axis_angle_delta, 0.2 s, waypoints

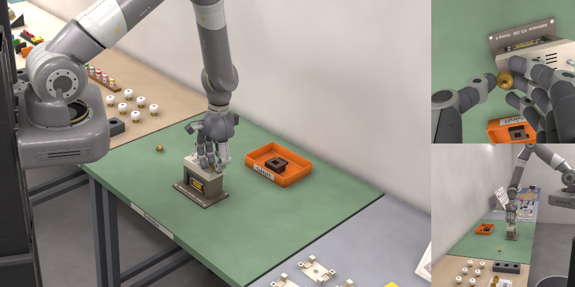R 488 163 130, 0 0 -100, -19 98 0, 21, tips 0 -21 175, 30 16 176, 0 24 178, -30 15 176. Base. Camera 63 -1297 1123, 24 82 -52, 97 -25 4

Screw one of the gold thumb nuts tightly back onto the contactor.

position: -0.2 0.1 0.0; rotation: 0.00 0.00 -1.00 29.0; gripper: 0.6; thumb: 0.0 0.7 -0.3; index: 0.0 -0.1 0.0; middle: 0.0 -0.7 -0.2; ring: 0.0 0.0 0.0
base: 0.0 0.0 0.0
